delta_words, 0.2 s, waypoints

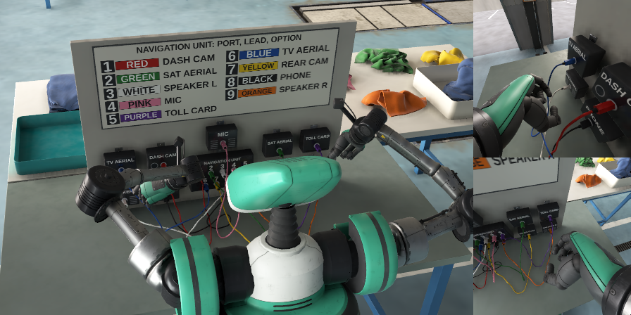R 295 978 1417, -54 84 -3, 34 25 91, 12, tips 17 28 106, 18 66 108, 6 43 75, -10 40 66, -21 39 59. L -224 1125 1413, -14 85 50, 96 0 26, 12, tips 18 -28 106, 18 -66 108, 6 -44 74, -10 -40 66, -21 -39 60. Base. Camera 1272, 2 57 82, 100 -3 0

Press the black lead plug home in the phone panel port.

R right 0 open 1t500499500i500500500m500500500l500500499 L left 1 down 33 away 14 tipaway 0 open 1t500499500i500500500m500500500r500500500l500500500 B500500500
